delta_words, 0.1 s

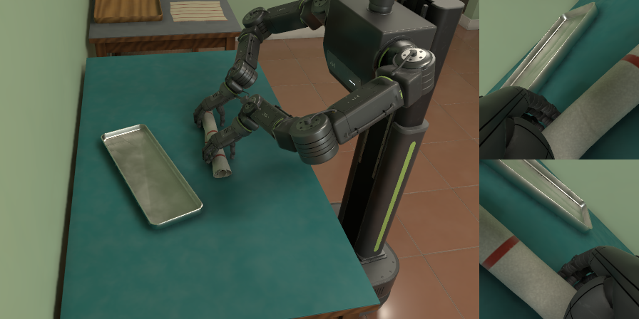R -59 878 1262, -6 100 -1, -98 -7 -21, 65, tips 12 1 105, 18 78 106, 3 79 105, -10 80 102, -23 80 90. L -22 879 1089, -7 100 -2, 98 7 20, 66, tips 13 0 105, 17 -79 106, 4 -79 106, -10 -79 102, -24 -80 90. Base. Camera 895, 3 63 78, 100 -4 0

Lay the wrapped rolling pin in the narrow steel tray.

R right 0 close 6t500504500i500496500m500494500r500495500l500495502 L right 0 close 6t500495500i500504500m500505500r500506500l500505502
